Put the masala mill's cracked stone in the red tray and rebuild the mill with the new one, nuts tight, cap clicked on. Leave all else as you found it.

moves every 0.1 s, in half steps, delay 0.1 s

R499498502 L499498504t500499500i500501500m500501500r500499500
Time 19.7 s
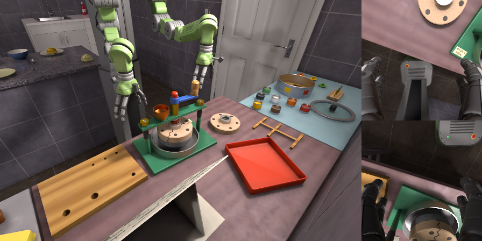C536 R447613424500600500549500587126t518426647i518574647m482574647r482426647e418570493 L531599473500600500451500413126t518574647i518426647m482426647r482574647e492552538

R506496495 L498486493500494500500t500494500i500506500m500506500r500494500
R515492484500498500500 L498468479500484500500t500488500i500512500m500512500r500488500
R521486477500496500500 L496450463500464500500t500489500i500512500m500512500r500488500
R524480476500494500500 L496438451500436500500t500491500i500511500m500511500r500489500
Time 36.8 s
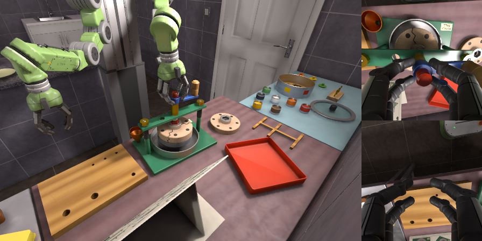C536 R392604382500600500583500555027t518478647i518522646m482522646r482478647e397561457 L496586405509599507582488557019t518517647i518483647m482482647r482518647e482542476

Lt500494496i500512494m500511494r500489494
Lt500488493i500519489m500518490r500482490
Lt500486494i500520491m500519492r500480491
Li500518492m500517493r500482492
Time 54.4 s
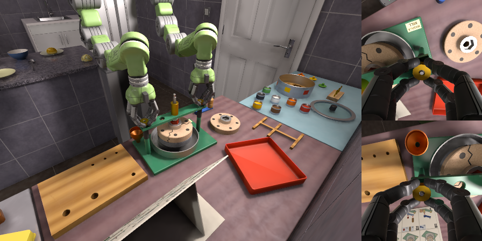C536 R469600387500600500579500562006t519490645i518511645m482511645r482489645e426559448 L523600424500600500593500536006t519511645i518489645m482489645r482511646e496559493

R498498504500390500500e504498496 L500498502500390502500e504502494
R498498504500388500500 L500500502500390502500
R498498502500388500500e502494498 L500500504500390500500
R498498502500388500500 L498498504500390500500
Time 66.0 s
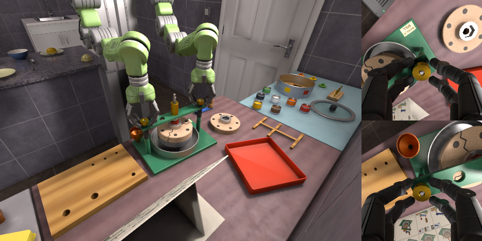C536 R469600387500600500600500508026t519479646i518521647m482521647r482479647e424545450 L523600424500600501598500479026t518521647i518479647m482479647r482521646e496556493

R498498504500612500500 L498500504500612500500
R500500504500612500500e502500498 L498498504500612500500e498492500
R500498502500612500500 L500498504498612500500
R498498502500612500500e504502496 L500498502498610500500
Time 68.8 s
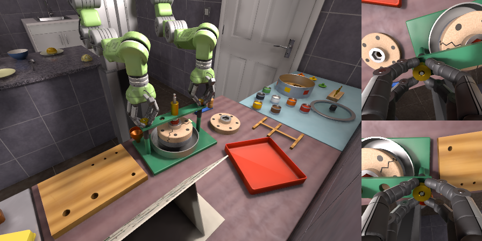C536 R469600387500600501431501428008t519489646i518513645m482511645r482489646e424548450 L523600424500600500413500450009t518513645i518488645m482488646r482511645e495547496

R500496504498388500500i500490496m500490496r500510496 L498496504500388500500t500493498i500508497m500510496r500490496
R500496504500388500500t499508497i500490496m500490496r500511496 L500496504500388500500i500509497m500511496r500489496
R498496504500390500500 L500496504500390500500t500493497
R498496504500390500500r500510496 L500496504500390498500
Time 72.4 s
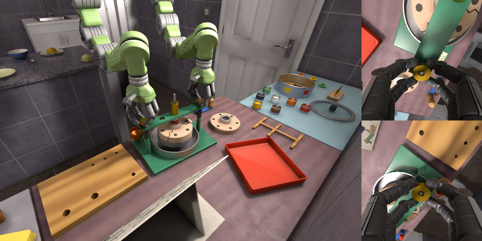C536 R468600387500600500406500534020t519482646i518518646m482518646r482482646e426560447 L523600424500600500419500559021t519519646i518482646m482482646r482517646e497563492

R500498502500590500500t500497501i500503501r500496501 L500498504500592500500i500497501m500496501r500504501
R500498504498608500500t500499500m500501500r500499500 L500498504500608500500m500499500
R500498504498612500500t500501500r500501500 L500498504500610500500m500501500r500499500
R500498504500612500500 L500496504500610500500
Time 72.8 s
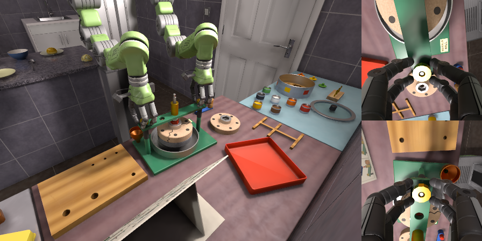C536 R469600387500600500453500588027t519479647i518521647m482521646r482479647e425556448 L523600424500600500480500598026t518521647i518479647m482479647r482521647e497561492

R498498504500612500500 L500498504500612500500
R498498502500612500500 L500498504500612500500
R500498502500610500500 L498498502500612500500
R500498502500610500500e502486500 L498498502500612500500e500492500
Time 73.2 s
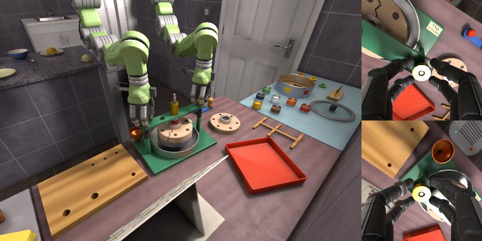C536 R469600387500600500534500594026t519479647i518521647m482521646r482479646e425552449 L523600424500600501560500580026t518521647i518479647m482479647r482521647e496559493

R500498504500610500500 L498498504500610500500
R500498504500612500500 L500498504500610500500
R498498502500612500500 L500498504500612500500
R498498502500612500500 L500498502498612500500
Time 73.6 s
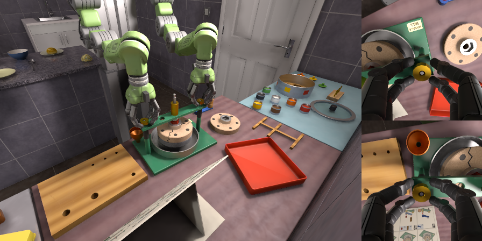C536 R469600387500600500588500547026t519479647i518521647m482521646r482479646e424549450 L523600424500600501598500520026t518521647i518479647m482479647r482521647e496557493

R498498504500610500500 L498500504500612500500
R500498504500610500500e502486498 L500498504500610500500e500492500
R500498502500612500500 L498498502500612500500
R500498502500612500500e504498496 L500498502500612500500
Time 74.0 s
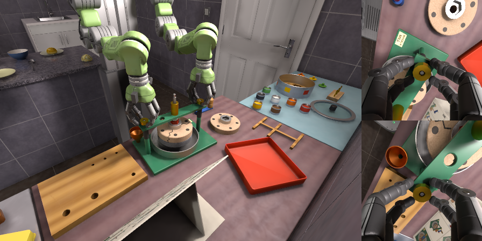C536 R469600387500600500590500457026t519479647i518521647m482521646r482479646e424544450 L523600424500600500574500433026t518521647i518479647m482479647r482521647e496554494

R500498502500612500500 L500498504500612500500
R498498504500612500500e504506496 L500498504498612500500
R498498504500612500500 L498498504498610500500
R498498502500612500500e504506496 L498498504500610500500
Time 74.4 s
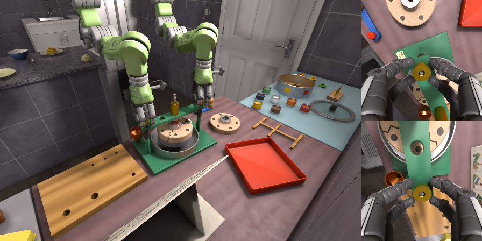C536 R469600387500600500529500404026t519479647i518521647m482521646r482479646e424544450 L523600424500600500500500400026t518521647i518479647m482479647r482521647e495551495

R500498502500610502500 L500498502500612500500
R500498502500610502500e504502496 L500498502500612500500
R500498504498612500500 L500498502500610500500
R498498504498612500500e500504500 L500500504500610500500
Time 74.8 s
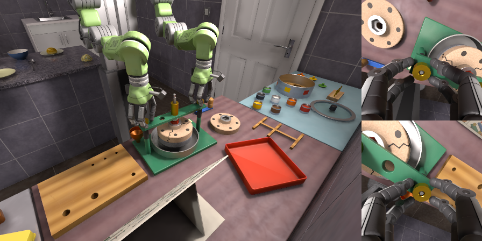C536 R469600387500600500449500414026t519479647i518521647m482521646r482479646e424544450 L523600424500600500427500432026t518521647i518479647m482479647r482521647e495547495

R498498504500612500500 L498498504498612500500
R498498502500612500500e502500496 L498498504498612500500
R500498502500604500500 L498498504500604500500
R500498502500564500500 L500498502500564500500
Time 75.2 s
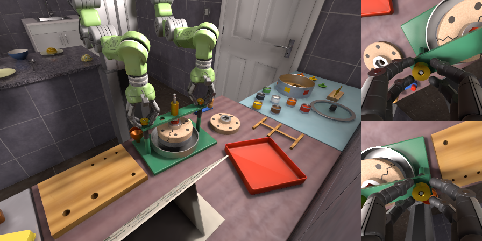C536 R469600387500600501402500478026t519479647i518521647m482521646r482479646e424544450 L523600424500600500400500507026t518521647i518479647m482479647r482521647e495543496

R500498502500524500500 L500498502500524500500
hold
hold
R498498504498492500500t500504500i500496500m500498500r500503500 L500498504500492500500t500497500i500504500m500503500r500497500
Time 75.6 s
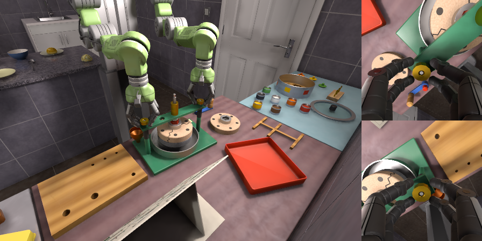C536 R469600387500600501401500489026t519479647i518521647m482521646r482479646e424543450 L523600424500600500402500518026t518521647i518479647m482479647r482521647e495543496

R498498504498488500500t500506500i500494500m500492500r500508500 L500498502500488500500t500495500i500506500m500505500r500495500
R500496504498486500500t500506500m500495500r500505500 L500498502500486500500t500495500i500506500m500505500r500495500
R500498504500486502500t500506500i500494500m500495500r500505500 L498498504498486500500t500495500i500506500m500505500r500495500
R498498504500486500500t500502500i500497500 L498498504498486500500t500495500i500505500m500505500r500495500
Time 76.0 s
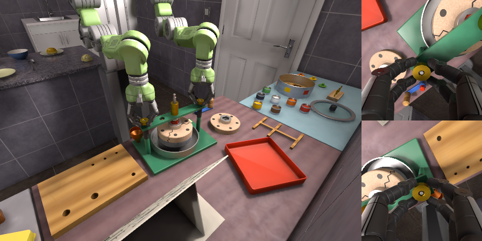C536 R469599387500600500402500479014t519486647i518515647m482515647r482485647e424544450 L523600424500600500400500508014t518515647i518485647m482484647r482516647e495543496

R498498504500480500500t500505498i500494498m500494498r500506498 L500500502500480500500t500498500i500502500m500502500r500497500
R498498502500446500500t500508496i500489495m500490496r500510496e504516496 L500498502500446500500t500497498i500506497m500505498r500495498e504498494
R500498502500410500500t500505498i500493497m500494498r500506498 L498498504500410500500t500495497i500508496m500507497r500494497
R498498504500392500500t499505498i500493497m500495498r500506498 L498498504500392500500t500494497i500508496m500508496r500493496
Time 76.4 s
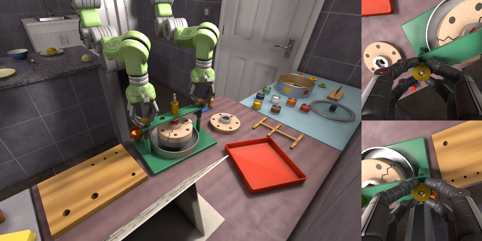C536 R469600387500600500418500443008t519488646i518512646m482511645r482489645e424546450 L523600424500600500405500469010t518514646i518488646m482487646r482512646e495544496

R498496504500390500500t499505498i500492497m500494498r500507498 L498498502500390500500t500493498i500508497m500509497r500493497
R498498504500390498500t499506497i500491496m500492497r500508497 L498496504500390500500t500493497i500509496m500510496r500492497
R498498504500390498500t500507497i500490496m500491496r500509496 L498496504500390500500t500493497i500511495m500511495r500490496
R498498504500388500500t500508497i500488495m500490496r500510496 L498498502500388500500
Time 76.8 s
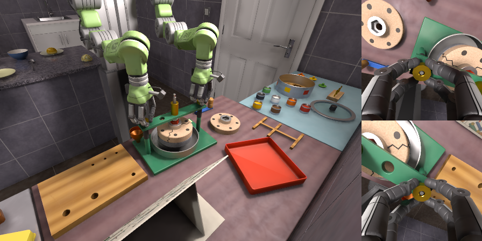C536 R469600387501600500486500401008t519489646i518512646m482511645r482490645e424550450 L523600424500600500458500409007t518512646i518489645m482488646r482511645e495548496

R500496502500390500500m500489496r500510496 L498496504500390500500m500510496
R500496504500390500500 L498496504500390500500r500491496
R500496504500390500500m500490496 L498496502500390500500
R498498504500388500500 L498496502500390500500
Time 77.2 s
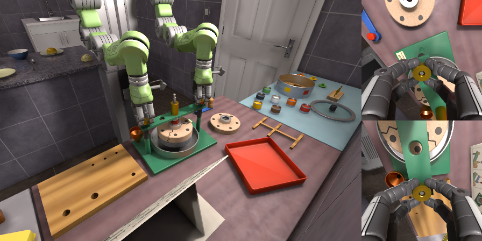C536 R469600387500600500555500416007t519489646i518512646m482510645r482490645e425552449 L523600424500600500529500404007t518512646i518490645m482488645r482511645e495551495

R498498504500390498500 L498496502500390500500
R498498504500390500500 L498496504500388500500
R500498504500388500500 L498496502500388500500
R500498504500388500500 L500498502500390500500
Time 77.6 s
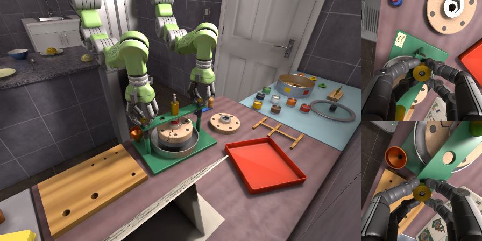C536 R469599387500600500600500494007t519489646i518512646m482510645r482490645e425557448 L523600424500600500594500466007t518512646i518490645m482488645r482511645e496556494

R498498504500390500500 L500496504500390500500
R498498504500390500500e504502494 L500496504500390500500e504504494
R498498504500390500500 L500498504500390500500
R498498506500390500500e504496498 L498498504500390500500
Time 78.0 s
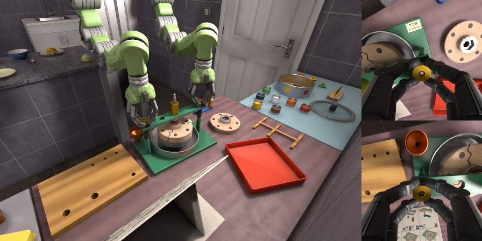C536 R469599387500600500579499561007t519489646i518512646m482510645r482490645e426558448 L523600424500600500593500536007t518512645i518490645m482488645r482511645e496558493

R498498504500388502500 L498496504500388500500
R498498504500390502500e504500496 L500498504500390500500e504504494
R498498504500390500500 L500498504500390500500
R496498504500390500500e500496498 L498496504500390500500
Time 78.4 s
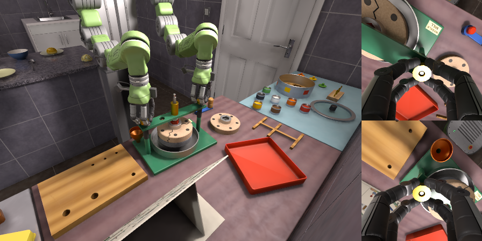C536 R469599387499600500509500600006t519489646i518512646m482510645r482490645e426558448 L523600424500600500537500593007t518512645i518490645m482488645r482511645e496560493

R496498504500388500500 L498498504500388500500
R496498504500390500500e502498498 L500498504500388500500
R498498504500390500500 L498498504500390500500
R498498504500390500500 L498498504500390500500
